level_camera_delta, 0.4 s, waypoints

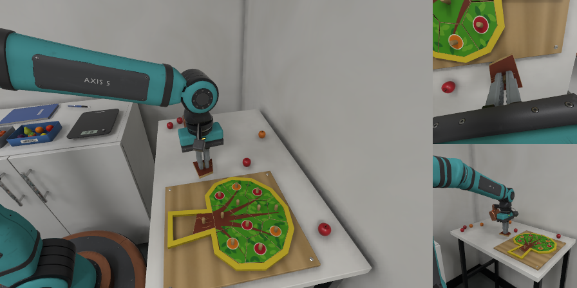R -53 419 460, 0 100 1, -96 0 -27, 7. Base. Camera 483, -2 60 80, 100 4 0

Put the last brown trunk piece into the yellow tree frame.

R463501361499518500493 B500500500
